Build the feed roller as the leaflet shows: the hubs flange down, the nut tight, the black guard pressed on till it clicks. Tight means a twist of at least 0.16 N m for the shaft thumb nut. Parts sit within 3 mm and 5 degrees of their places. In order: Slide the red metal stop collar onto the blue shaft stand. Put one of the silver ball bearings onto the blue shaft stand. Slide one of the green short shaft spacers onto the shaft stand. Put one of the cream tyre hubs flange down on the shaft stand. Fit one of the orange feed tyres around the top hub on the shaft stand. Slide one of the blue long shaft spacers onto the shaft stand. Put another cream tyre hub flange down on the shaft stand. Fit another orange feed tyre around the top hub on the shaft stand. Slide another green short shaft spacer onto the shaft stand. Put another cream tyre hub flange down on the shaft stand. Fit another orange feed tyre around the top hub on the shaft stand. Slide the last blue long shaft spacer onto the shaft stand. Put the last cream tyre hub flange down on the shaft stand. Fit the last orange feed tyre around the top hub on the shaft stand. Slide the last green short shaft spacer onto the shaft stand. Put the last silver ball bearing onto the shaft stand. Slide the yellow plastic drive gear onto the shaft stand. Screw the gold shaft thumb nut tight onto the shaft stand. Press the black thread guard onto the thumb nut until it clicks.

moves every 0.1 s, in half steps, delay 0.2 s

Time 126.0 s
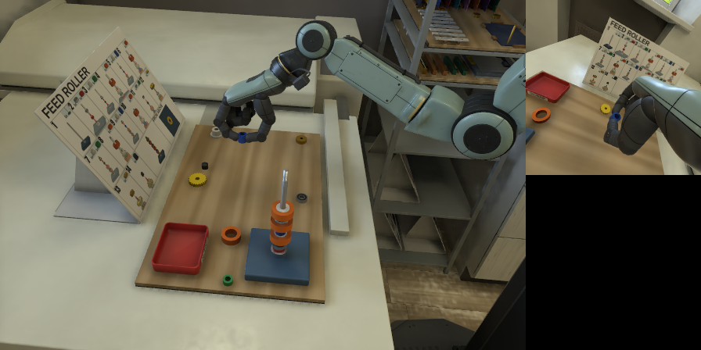C539 R495626437493598483401496517004t522539628i524571631m508554576r487552568e604597412

R529448410496490499500
R529448410498490500500
R529448410499490498500
R529448410499490498500
R529448410498490500500
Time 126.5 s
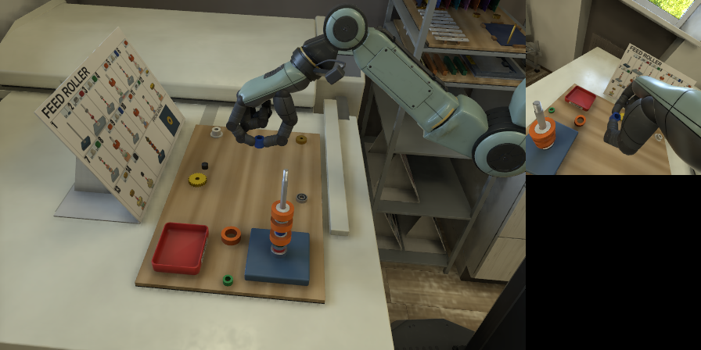C539 R504611413495598482400496509004t522539628i524571631m508554576r487552568e610600405

R529448412498492500500
R528458416499494498500
R524472424
R515500450
R505520479498498500500
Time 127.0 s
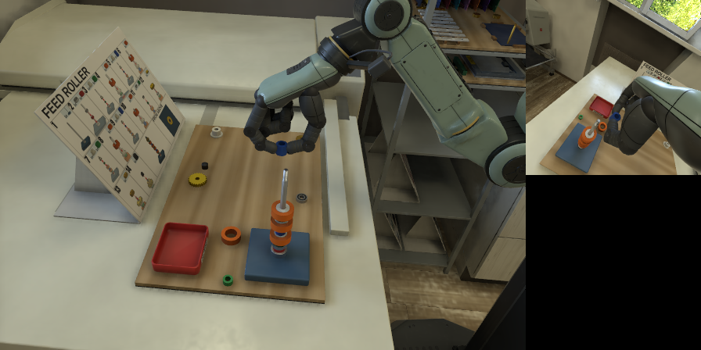C539 R513600390496598482400496503004t522539628i524571631m508554576r487552568e611601399

R501520494t501506498i501494497
Rt501504498i501496498
Rt501503499i501497499m500500501r500499501
hold
Rm500500502
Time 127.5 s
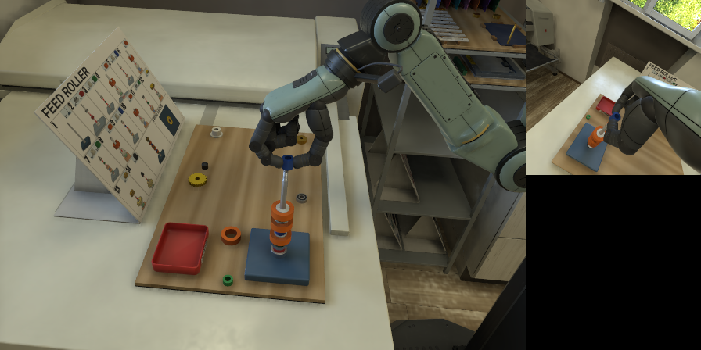C539 R514603387496598481400497502005t522538628i524571631m508554576r487552568e614601398

R498500500i500496498r500500501
hold
R498510500
R500522500
R500526500
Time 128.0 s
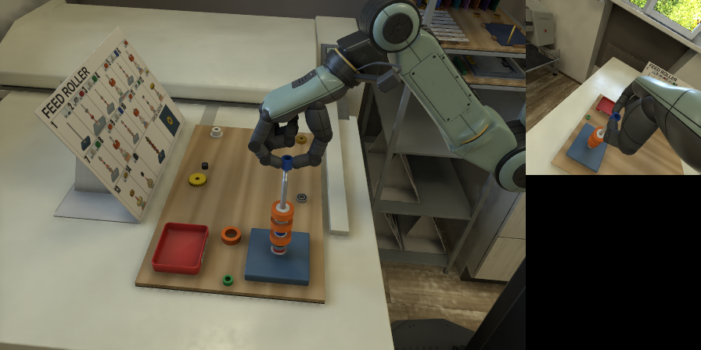C539 R514604387496598481400497502005t523538628i524571631m508554578r487551569e614602398

R500526500498500501500t501504499m500500499
R502530500496500501500r500500499
R502536500494500500500
R500554500492500500500m500500499
R500570500489500501500t500505498i501495498
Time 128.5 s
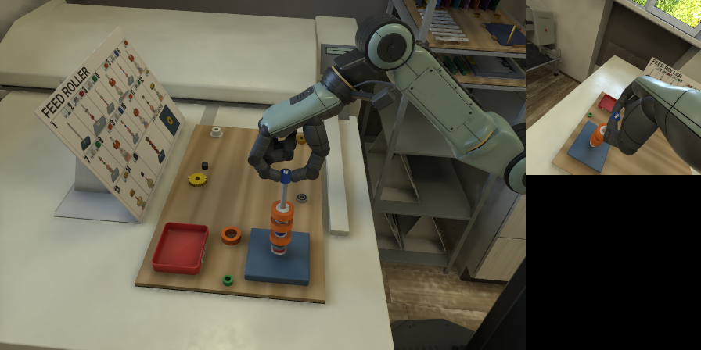C539 R514612387496597478400497502005t523538628i524571631m508554577r487551569e619603398

R500560500i501495497r500500499
R502540500t500506498i501494497m500500499
R500518500500500500500t501507497i501493496
R500506500
hold
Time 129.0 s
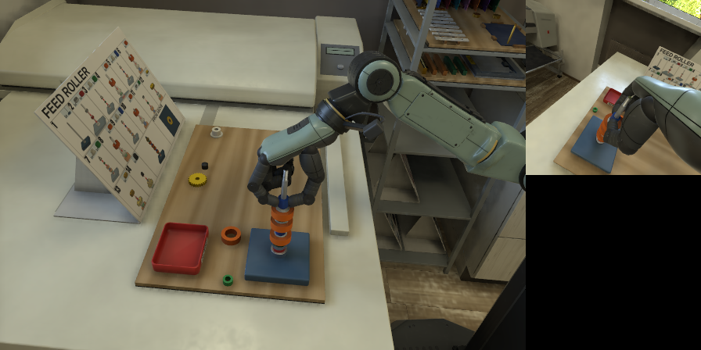C539 R514625387496596473400497502005t522538628i524571631m508554576r487551568e625604398

hold
Rt500506498i501495498
Rt500502499i500498499
Rt500499500i500501500
hold
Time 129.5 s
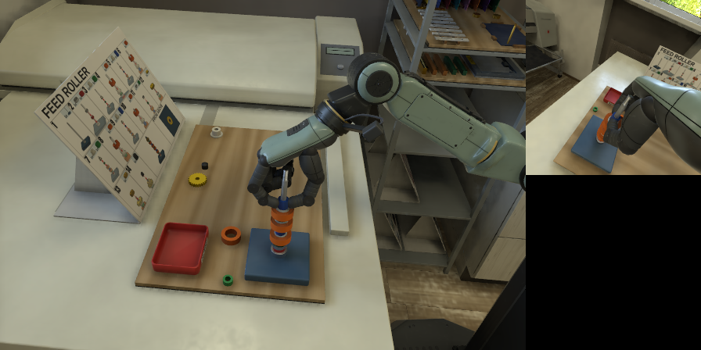C539 R514625387496596473400497502005t522539628i524571631m508554576r487551568e626604398

Rt500499500i500501500
Rt500499500i500501500
Rt500496501i499503500
Rt500493500i499508499m500499504r500499503
Rt500495500m500499507r500498507
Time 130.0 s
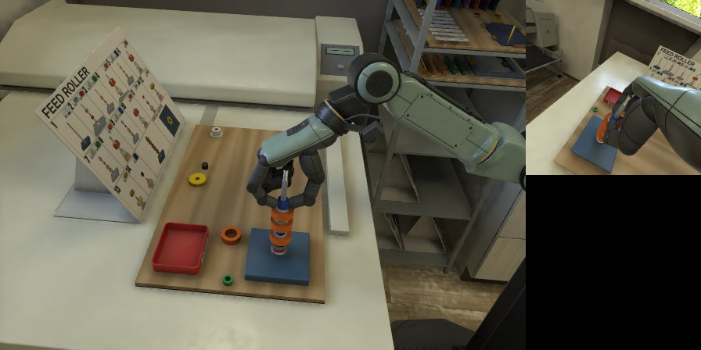C539 R514625387496596473400497502008t522536629i524573631m508554576r487551568e626604398

Rt500498500m500501508r500497508
R501500504t500501500i500501500m500500507r500498508
R501496521m500500506
R502492542m500499505r500500503
R495498567500504500500r500500502
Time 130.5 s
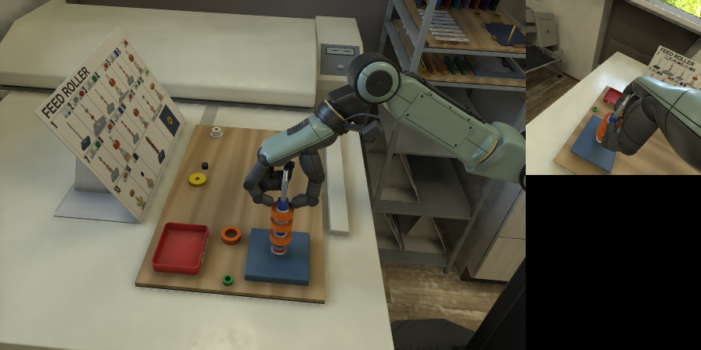C539 R514625389496596473400497502015t522532629i523580630m508553586r487548578e625604398

R486508587500510500500t500499500i500502500
R477518597502516499500m500500501
R470524600502520499500
R470528600502526499500t500499500
R470530600504530499500
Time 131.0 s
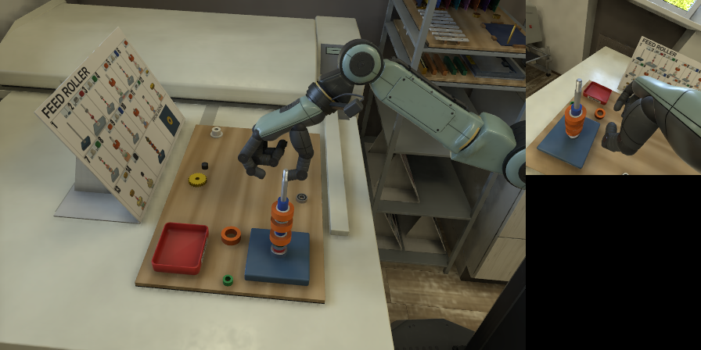C539 R508627412494596474401497513017t522531629i523582630m508552589r487548580e620603403

R470530600504532499500
R470528600506532500500
R468528599506534500500
R469530597504534499500
R468530599504534499500
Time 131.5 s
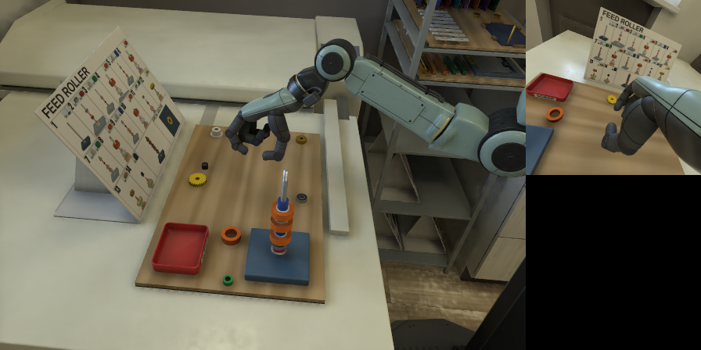C539 R499636440489597479409498541017t522531629i523582630m508552590r487548580e612600409

R468528599506534500500
R468528599506532500500
R468528599506530500500
R468528599506530500500
R467528597504526499500
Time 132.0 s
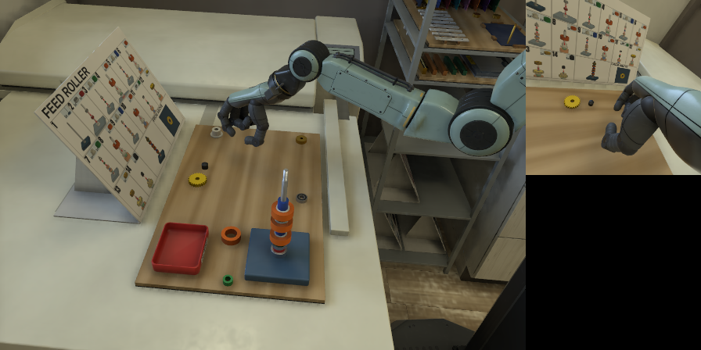C539 R490644467485598485425498566017t522531629i523582630m508552590r487548580e599594418

R468526593504520501500
R472522584504514501500
R480516563504508501500
R487510542504504501500
R493504519
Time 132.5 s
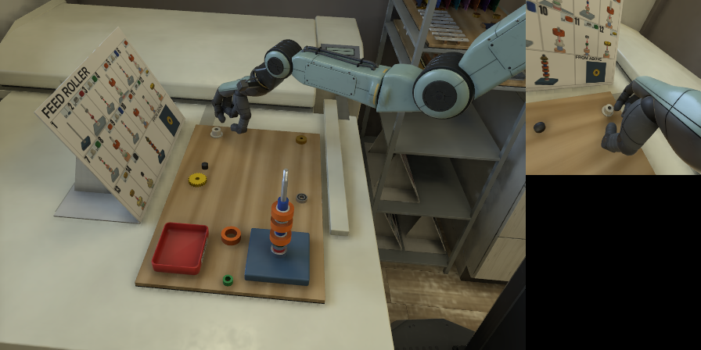C539 R482651491483598489437498577017t522531629i523582630m508552590r487548580e585583430

R497500503
hold
hold
R488506499
R475514500
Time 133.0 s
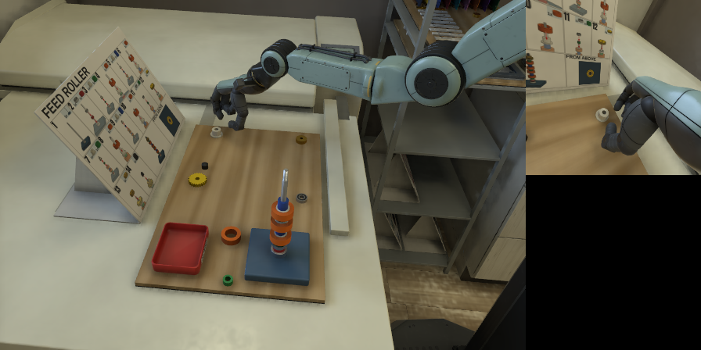C539 R481651494483598491437496578017t522531629i523582630m508552590r487548580e584581432

R467516502
R467516502
R479520501
R494524499
R502520499
